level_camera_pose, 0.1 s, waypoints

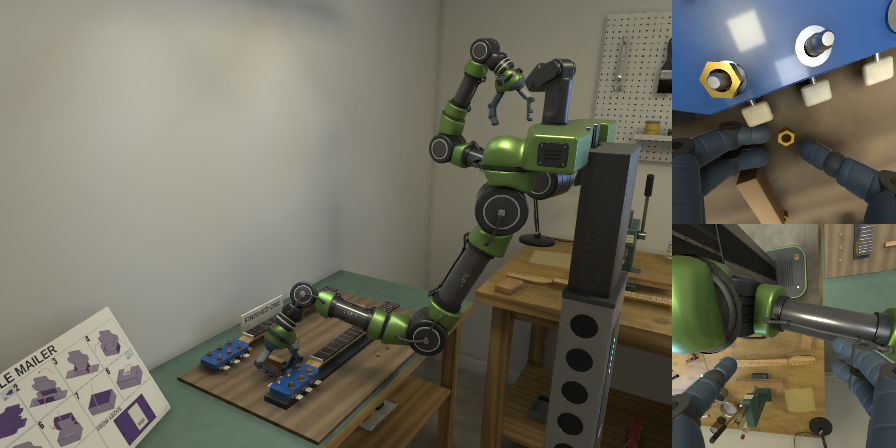R 555 125 1698, 12 98 -13, -81 17 55, 90, tips 0 -54 146, 12 53 147, -12 53 147. L -155 800 1299, -6 100 -3, -85 -6 -52, 24, tips 0 21 129, 12 -20 131, -12 -20 130. Base. Camera 1672, 0 27 96, 100 -1 0
R639531674512598487419517555090t500500500i500500500m500500500 L461700575494600497415494448024t500500500i500500500m500500500 B500500500

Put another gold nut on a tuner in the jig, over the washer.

R639531674511599487418516556090 L461700575494600496414493449018t500496500i500505500m500505500
